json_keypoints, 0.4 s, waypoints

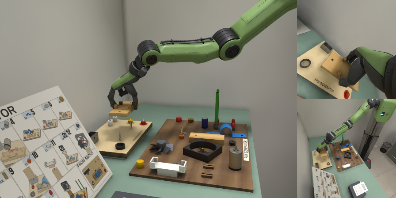R 554 -556 137, -14 -11 -98, 63 -77 0, 60, tips 15 7 125, 24 83 125, 6 82 125, -10 43 55. Base. Camera 1036 293 428, -55 -79 -27, -82 58 -3
{"arm": {"points": [571.8, -542.1, 254.5, 528.9, -524.7, 136.8, 579.8, -586.6, 136.4], "thumb": [14.9, 7.5, 124.6], "index": [23.8, 82.9, 125.3], "middle": [6.4, 82.4, 125.2], "ring": [-10.0, 42.8, 55.4]}, "base": [0.0, 0.0, 0.000]}

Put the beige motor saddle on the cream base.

{"arm": {"points": [571.9, -542.2, 211.4, 533.8, -530.5, 93.5, 575.4, -581.1, 93.3], "thumb": [16.1, 34.7, 121.6], "index": [23.3, 72.3, 124.4], "middle": [5.8, 64.6, 121.1], "ring": [-10.0, 42.8, 55.3]}}
